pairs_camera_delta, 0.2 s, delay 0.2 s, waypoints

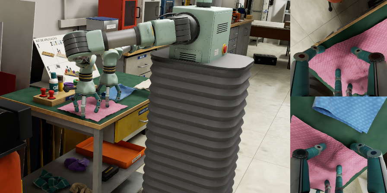R -185 24 1726, -7 95 31, 88 20 -43, 76, tips 0 -45 147, 37 21 146, -43 27 146. L -272 68 1573, -7 95 31, -88 -21 44, 79, tips 0 45 147, 42 -23 147, -43 -27 146. Base. Camera 1382, 6 -95 -31

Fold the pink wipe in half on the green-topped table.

R: position x=-1 y=+4 z=-2 rotation rx=-0.3 ry=+0.5 rz=-0.1 grip=-6 thumb thumb_x=+0 thumb_y=+7 thumb_z=+0 index index_x=-3 index_y=-2 index_z=+0 middle middle_x=-1 middle_y=-2 middle_z=+0 | L: position x=+2 y=+3 z=+3 rotation rx=+0.0 ry=+0.7 rz=+0.2 grip=-8 thumb thumb_x=+0 thumb_y=-6 thumb_z=+0 index index_x=-7 index_y=+3 index_z=+0 middle middle_x=-1 middle_y=+1 middle_z=+0 | base forward=+0 left=+0 turn_left=+0.0
